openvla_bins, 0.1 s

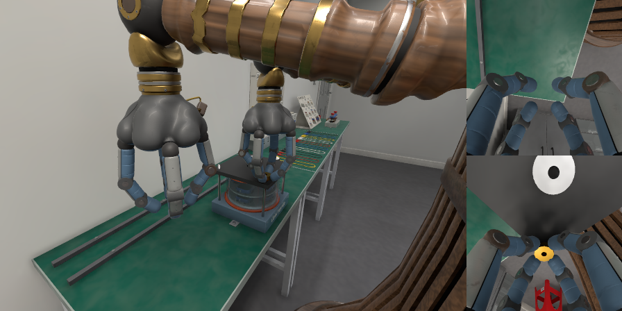R 85 46 550, 0 97 26, 88 12 -46, 25, tips 0 -23 177, 22 -1 178, 0 22 178, -22 0 178. L -108 77 371, -1 94 34, 93 -12 36, 39, tips 0 29 179, 29 0 179, 0 -29 179, -29 0 178. Camera 1205, 1 -94 -34

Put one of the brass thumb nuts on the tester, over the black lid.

128 128 128 129 161 140 13 128 128 128 128 128 128 128 128 128 128 128 128 128 128 128 128 128 128 51 128 128 128 128 128 128 128 128 128 128 128 128
